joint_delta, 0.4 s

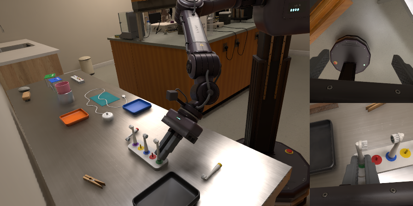R joints 83 55 -113 66 -38 -39 150, 639 -569 38, 47 -61 -63, -80 -60 -1, 10. L joints 126 -14 -112 58 -84 45 158, 503 -99 296, 0 0 -100, 0 -100 0, 110. Torso joints 755. Camera 1079 -501 417, -88 -14 -45, -10 99 -11

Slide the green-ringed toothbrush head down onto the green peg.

R491493500489508503499490 L500497498496500502498500
